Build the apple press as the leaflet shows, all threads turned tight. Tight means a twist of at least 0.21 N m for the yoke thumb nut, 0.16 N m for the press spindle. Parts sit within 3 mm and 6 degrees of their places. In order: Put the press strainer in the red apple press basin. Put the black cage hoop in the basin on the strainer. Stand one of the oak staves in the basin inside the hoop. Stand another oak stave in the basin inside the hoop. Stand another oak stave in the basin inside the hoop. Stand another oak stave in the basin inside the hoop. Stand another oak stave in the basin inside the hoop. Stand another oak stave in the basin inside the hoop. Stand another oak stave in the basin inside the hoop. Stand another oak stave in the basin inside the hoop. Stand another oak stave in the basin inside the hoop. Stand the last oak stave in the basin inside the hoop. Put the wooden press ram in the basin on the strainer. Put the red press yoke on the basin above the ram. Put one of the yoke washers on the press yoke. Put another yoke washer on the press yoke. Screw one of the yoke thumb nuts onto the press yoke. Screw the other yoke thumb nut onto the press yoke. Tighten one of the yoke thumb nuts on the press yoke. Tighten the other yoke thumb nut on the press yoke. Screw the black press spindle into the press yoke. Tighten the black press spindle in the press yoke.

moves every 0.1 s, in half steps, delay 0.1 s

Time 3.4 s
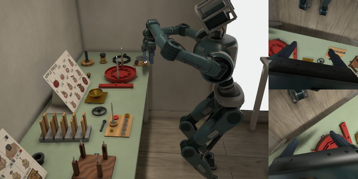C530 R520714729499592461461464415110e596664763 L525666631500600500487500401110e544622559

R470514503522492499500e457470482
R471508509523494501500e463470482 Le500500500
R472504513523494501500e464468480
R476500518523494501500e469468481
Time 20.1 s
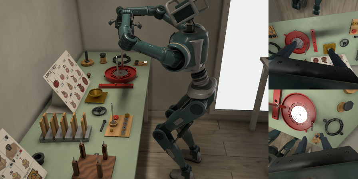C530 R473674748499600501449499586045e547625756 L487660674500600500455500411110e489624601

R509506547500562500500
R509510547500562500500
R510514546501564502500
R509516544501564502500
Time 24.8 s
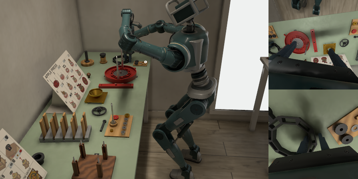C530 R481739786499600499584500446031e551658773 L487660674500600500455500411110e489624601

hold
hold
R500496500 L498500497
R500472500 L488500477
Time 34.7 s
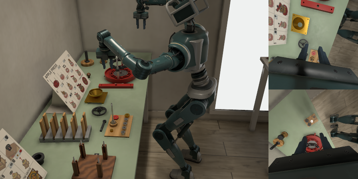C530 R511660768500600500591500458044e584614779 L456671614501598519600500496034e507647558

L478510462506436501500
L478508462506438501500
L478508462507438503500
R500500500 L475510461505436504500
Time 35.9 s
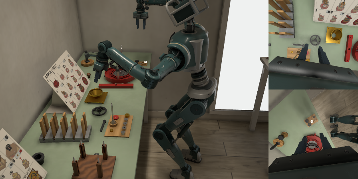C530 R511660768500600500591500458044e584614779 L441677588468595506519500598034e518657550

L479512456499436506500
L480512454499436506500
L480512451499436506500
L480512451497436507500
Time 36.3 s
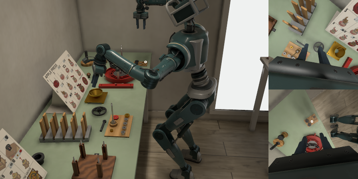C530 R511660768500600500591500458044e584614779 L437680578466593490471500596034e518657550

L480512451497436507500
L480514451496438505500
Re500500500 L481514448495438503500e478482514
L481516448495436503500e476478518
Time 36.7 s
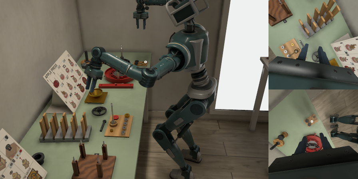C530 R511660768500600500591500458044e584614779 L433683567471592472431500572034e515655552

L480514446496436505500
L480522444495436503500
L479526442494438502500
L481534445494440502500
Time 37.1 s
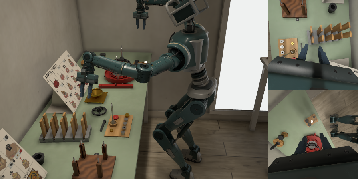C530 R511660768500600500591500458044e584613779 L429687555486590459405500532034e509651556

L485544455494446502500
L490550473496468500500
L496546491
L502528499
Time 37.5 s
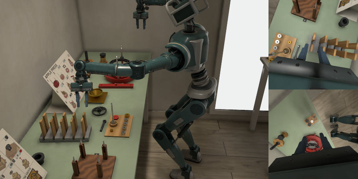C530 R510660768500600500591500458044e584613779 L426696547500588453400501501034e501650563

L501510502500500500500
hold
R500500500
hold
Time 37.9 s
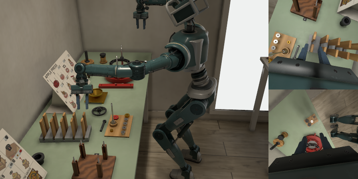C530 R511660768500600500591500458044e584613779 L426698547500588453400501502034e501651563

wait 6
L500522500501502502500
L499542503
L498550501498502501500
L498546501
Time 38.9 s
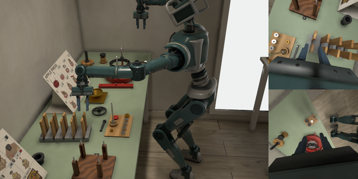C530 R511660768500600500591500458044e584613779 L426703547499588453400500502034e501653563

L500536500
L500524500
hold
L500504500
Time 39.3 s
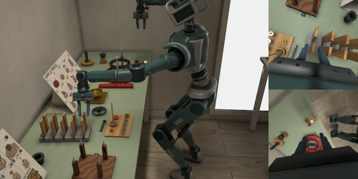C530 R511660768500600500591500458044e584613779 L426711547498588453400500503034e501655563

hold
L500500500
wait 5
L500498500500500500466
hold
L500500500
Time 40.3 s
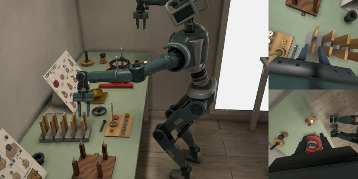C530 R511660768500600500591500458044e584613779 L426711547498588453400500503029e501655563

hold
hold
hold
L500484500
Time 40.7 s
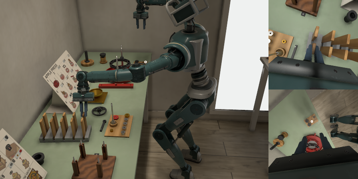C530 R511660768500600500591500458044e584613779 L426711547498588453400500503009e501655563

L500456500e500484500
L499434517500504500500e503474501
L499428546500508500500e498478504
L497438576500514500500e494482509
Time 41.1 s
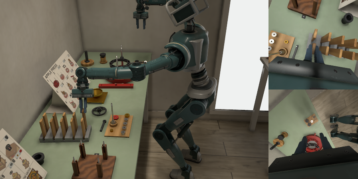C530 R511660768500600500591500458044e584613779 L426703549498588453400500504009e501652563

L493454600500518500500
L493466611499522498500
L492472617499524498500
L493476619502526499500
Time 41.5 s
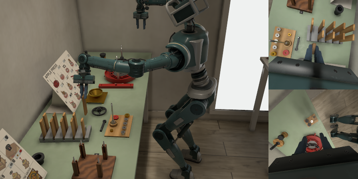C530 R511660768500600500591500458044e584614779 L424692568492588453401500517009e499648566

L493478619502528499500
L493480619500528500500
L493482619500530500500e472474549
L496480619502530499500
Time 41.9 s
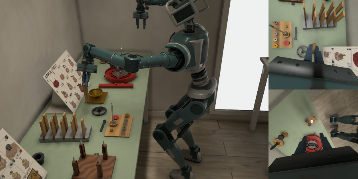C530 R511660768500600500591500458044e584614779 L423687594483588456407500536009e493645574

L500478619502532499500
L505482618500532500500
L508482619500534500500
L512480618500534500500
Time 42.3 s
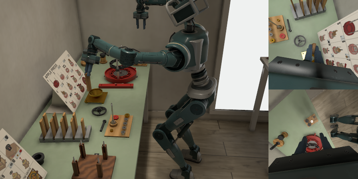C530 R511660768500600500591500458044e584613779 L423683620474588461418501557009e488640585

L516478618500534500500
L521480617500534500500
L525480617502534499500e491478560
L531480615500534500500
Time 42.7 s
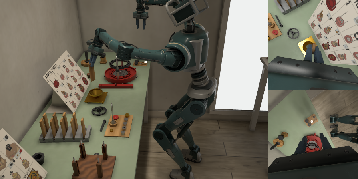C530 R511660768500600500591500458044e584613779 L427678648464588470437501578009e484635601

L536480615500534500500
L540482614500532500500
L544482612500532500500
L549480609500532500500
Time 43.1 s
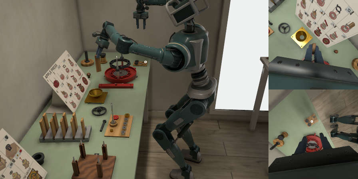C530 R511660768500600500591500458044e584614779 L435674673458588479458501591009e483632615

L552480607500532500500
L554480606500530500500
L557482606500528500500
L559482607502528499500
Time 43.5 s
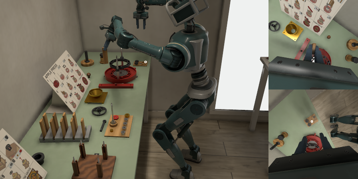C530 R511660768500600500591500458044e584614779 L445671693455588488478502597009e485630626

L558484605500528500500
L558488605500526500500e532488579
L558490605500524500500
L557498599500520500500
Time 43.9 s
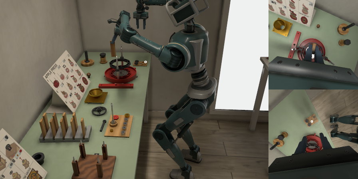C530 R511660768500600500591500458044e584614779 L458667716453588497498502600009e490628643

L550512589500518500500
L536528563500514500500
L517540530
L503536505
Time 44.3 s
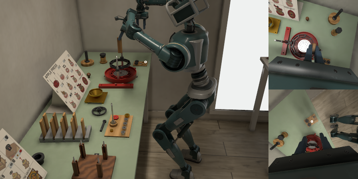C530 R511660768500600500591500458044e584614779 L469671735454589503512503599009e497631659

hold
L499504498
hold
hold
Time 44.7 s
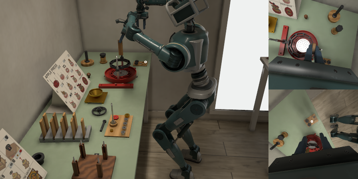C530 R511660768500600500591500458044e584614779 L469674735454589503512502599009e496632658

hold
L499498503503500501500
L499500506506500501500
L498510504
L498520501
L500526500
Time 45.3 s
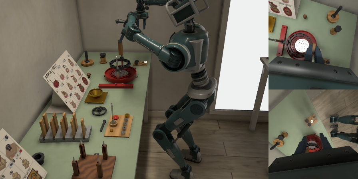C530 R511660768500600500591500458044e584614779 L469675736453588506511500599009e496632658

L503526501
L500526500
L500524500
L500520500
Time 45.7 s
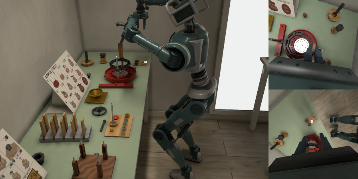C530 R511660768500600500591500458044e584614779 L469681736453588506511500599009e494635658

L500514500
L500510500
L500510500
hold
